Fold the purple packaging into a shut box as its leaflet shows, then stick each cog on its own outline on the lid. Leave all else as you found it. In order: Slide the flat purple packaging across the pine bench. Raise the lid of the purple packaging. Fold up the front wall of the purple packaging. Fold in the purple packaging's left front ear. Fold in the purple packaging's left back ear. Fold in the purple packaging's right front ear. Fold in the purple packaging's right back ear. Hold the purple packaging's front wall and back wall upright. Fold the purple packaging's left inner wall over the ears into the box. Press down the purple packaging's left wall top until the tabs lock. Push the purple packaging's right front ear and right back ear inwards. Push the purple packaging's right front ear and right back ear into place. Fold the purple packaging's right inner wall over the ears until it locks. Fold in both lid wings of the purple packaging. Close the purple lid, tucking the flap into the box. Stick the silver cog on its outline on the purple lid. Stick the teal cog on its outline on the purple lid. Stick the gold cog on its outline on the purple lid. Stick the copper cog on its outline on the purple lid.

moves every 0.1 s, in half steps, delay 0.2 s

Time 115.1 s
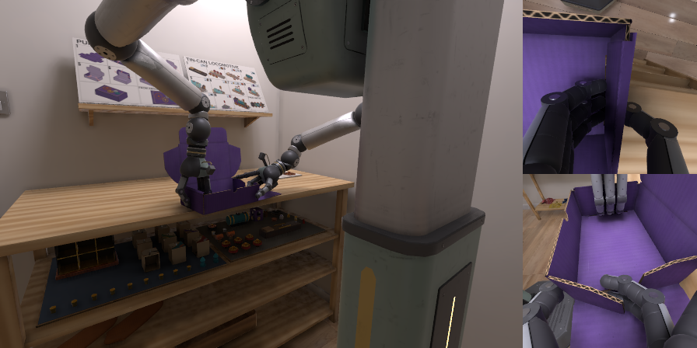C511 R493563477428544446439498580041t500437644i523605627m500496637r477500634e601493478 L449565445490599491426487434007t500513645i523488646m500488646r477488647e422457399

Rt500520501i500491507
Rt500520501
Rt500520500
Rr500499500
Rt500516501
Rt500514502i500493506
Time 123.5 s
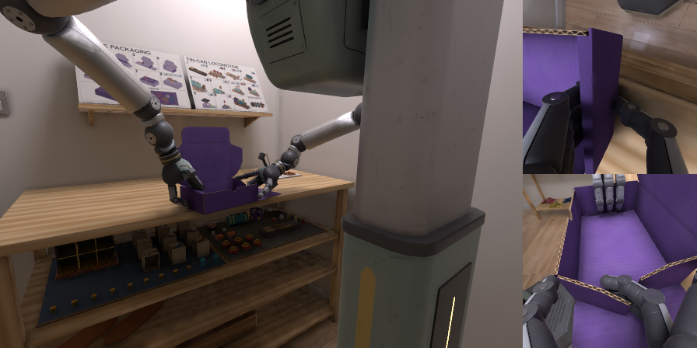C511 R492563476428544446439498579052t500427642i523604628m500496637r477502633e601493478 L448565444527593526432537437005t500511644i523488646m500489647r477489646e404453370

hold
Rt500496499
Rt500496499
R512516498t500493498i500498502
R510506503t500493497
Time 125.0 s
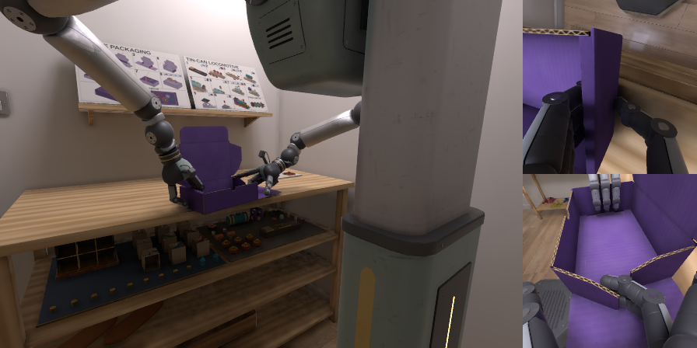C511 R493561480429545446439500579076t500402631i523604628m500496637r477503634e600491479 L448565444527593525432537436004t500511644i523489646m500490646r477490646e404453370

R513488549
R531486550t500499499
R549478544
R560464536t500499500
R563452529
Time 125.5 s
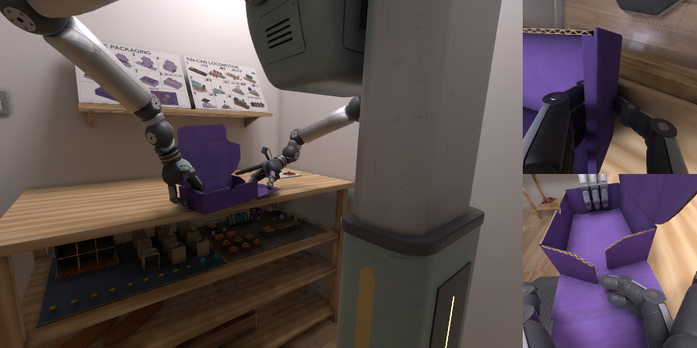C511 R497558492429545446439500579076t500403631i523603628m500496637r477503634e596487483 L448565444527593525432537436003t500511644i523489646m500490646r477491645e404453370

R560450524 L502500500
R542464514t500501500
R516484502500500500500
hold
Rt500499500
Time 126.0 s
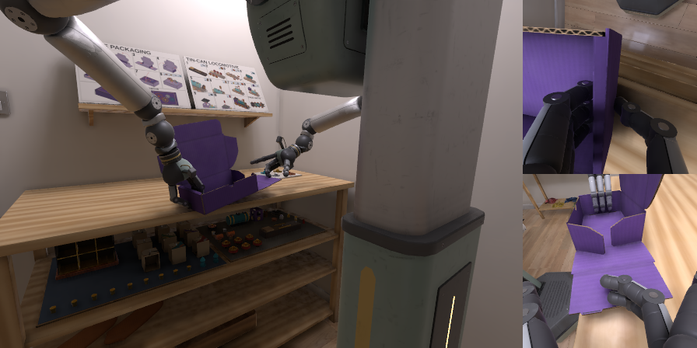C511 R511548498429545446439499579076t500402631i523604628m500496637r477503634e607480484 L448565444527593525432537436003t500512644i523490645m500491646r477491645e404453370

Rt500508507i500499501r500495501
Rt500519512i500492506r500512506
Rt500521513i500485512r500514507 Lt500479491i500517491m500519490r500517491
Ri500486510r500515507
Ri500484510r500515505
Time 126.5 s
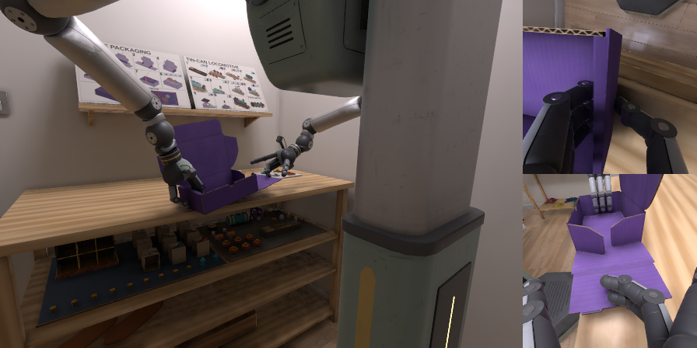C511 R511548498429545446439499579066t500412639i523599632m500496637r477506638e608479484 L448565444527593525432537437003t500512644i523490645m500491646r477491645e404453370

Rt500503501i500484509r500516504
Ri500483508r500516503
Rt500499500i500483507r500517503
Ri500482506r500517502
Ri500482505r500516501
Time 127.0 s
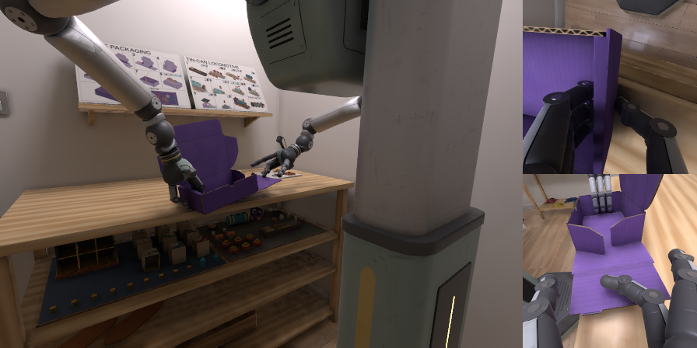C511 R511548498429545446439499579055t500423644i523574647m500496637r477530645e608479484 L448565444527593525432537437003t500512645i523491645m500491646r477491645e404453370

Ri500482504r500513500
Rt500501500i500482503r500510501
Ri500482502r500507501
Ri500482501r500506501
Ri500482500r500506501
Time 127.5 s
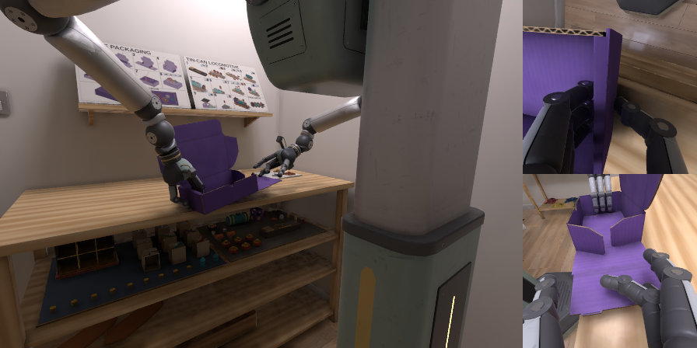C511 R511548498429545446439499579056t500422644i523548654m500496637r477551648e608479484 L448565444527593525432537437003t500512645i523491645m500491646r477491645e404453370

Rt500499500i500482499r500506500
R502498498i500482498r500507500
Ri500484497r500507500
Rt500501500i500488497r500506500
Rt500501500i500492497r500506499
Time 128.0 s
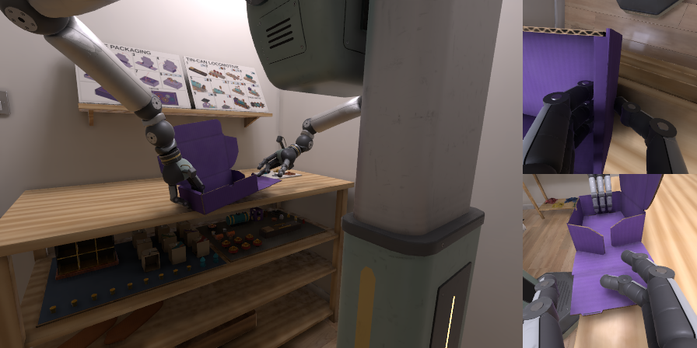C511 R511548498429545446439499579057t500422644i523521654m500496637r477560648e608479484 L448565444527593525432537437003t500512645i523491645m500491646r477491645e404453370

Ri500494497r500506499
R503494490t500497499i500497499r500503500 Lt500482492i500515492m500516491r500516492
R510484468498504502500t500498499i500498499r500502500 L500500498498500502500t500485494i500512494m500514493r500513494
R517474447497506505500t500498499i500498499r500502500 L502500498495500507500t500487495i500511495m500513494r500511495
R523466436495506507500r500503499 L504500499491500509500t500489496i500509496m500511495r500510496
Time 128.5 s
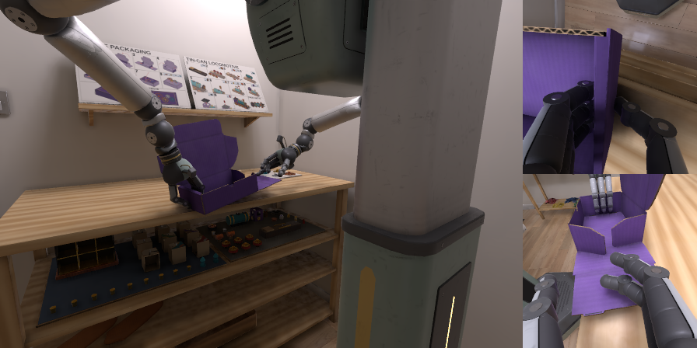C511 R511547497429545446439499580057t500422644i523509650m500496637r477569648e608479484 L448565444527593525432537436003t500512645i523491645m500491646r477491645e404453370

R525462432495508507500i500498499r500503499e578488465 L504500499489500510500t500490496i500508496m500510495r500509496
R522464428495508507500i500498499r500503499 L504500499491500509500i500507497m500509496r500508497
R516468429495508509500 L502500500493500509500t500491497m500508496
R507476434495508509500i500499499r500502500 L498500502497502505500r500507497
R497484438495508507500i500499499 L493500505500506500500i500506497
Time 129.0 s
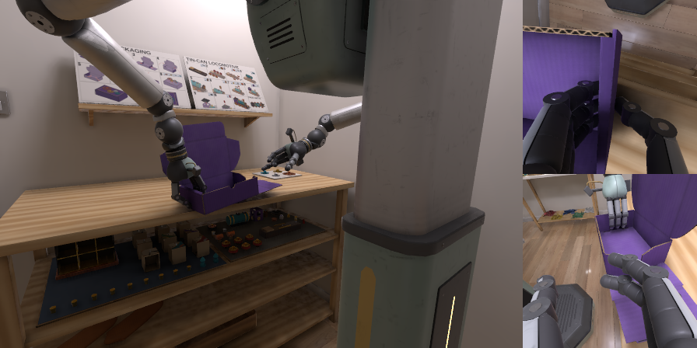C511 R517538480423539450445500584058t500420643i523507648m500496637r477572647e629478474 L449564445519597517429525434004t500513645i523491645m500491646r477491645e407451377

R479492436495508507500i500499499 L489500510502508498500t500492497m500508497
R458498433495510509500i500499499 L490500512502510498500
R438500422495512509500i500499499 L490500514502512498500r500506497
R425500416495512509500i500499499 L488500514502514498500
R417500413495510509500i500499499 L488500514502512498500
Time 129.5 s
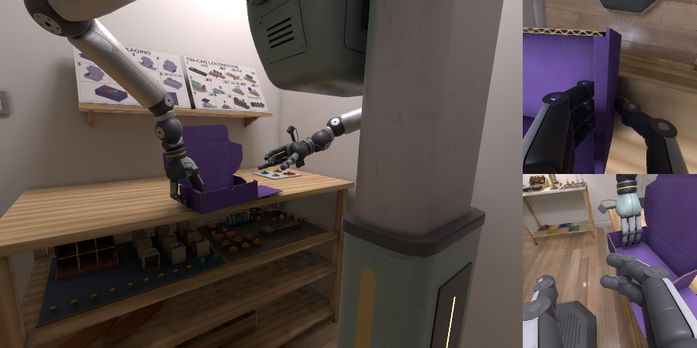C511 R511536462416531455453500588058t500420643i523505647m500496637r477574647e637479467 L447564447519597515425525439005t500513645i523490645m500491646r477491645e408451380

R414500419497508507500i500499499e453568484 L490500514502512498500m500508496
R415500427499506504500i500499499 L490500516504512497500
R419502439i500499499 L490500516503512495500
R417506445i500499499 L492500513503512495500
R416508451i500499499 L493500511502510498500
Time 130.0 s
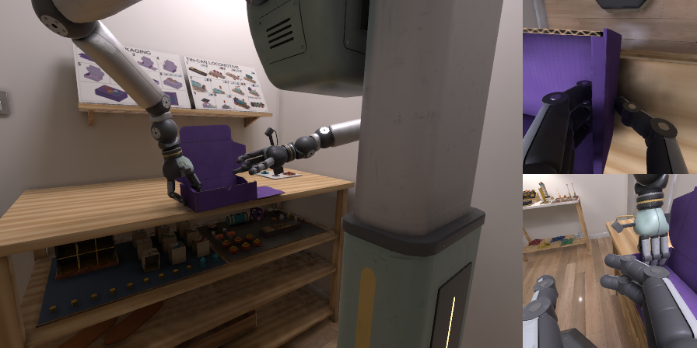C511 R488536441411524461459500591058t500420643i523503645m500496637r477574647e627496462 L444564451523596515419527449005t500513645i523490645m500490646r477491645e409451382

R419508459i500499499 L497500505
R426510462i500499499
R439508466i500499499
R452508473i500499499e449518495
R462508477i500499499
